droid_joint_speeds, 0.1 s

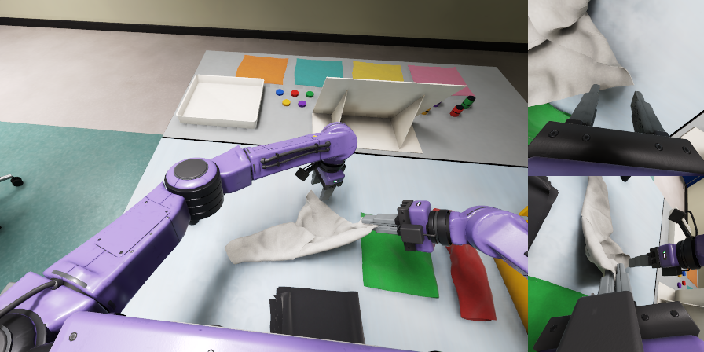R joints 114 104 49 136 -55 -50 -102, 380 -219 167, 29 72 -63, 65 34 68, 6. L joints 76 -13 92 48 -72 -101 25, 523 -126 78, 0 0 -100, 92 39 0, 51. Torso joints 717. Base. Head 6 54. Camera 122 7 683, 58 6 -81, 10 -100 0

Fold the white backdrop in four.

[0.00, 0.00, 0.00, 0.00, 0.00, 0.00, 0.00, 1.00, 0.00, 0.00, 0.00, 0.00, 0.00, 0.00, 0.00, 0.46, 0.000, 0.000, 0.000, 0.00, 0.00, 0.00]
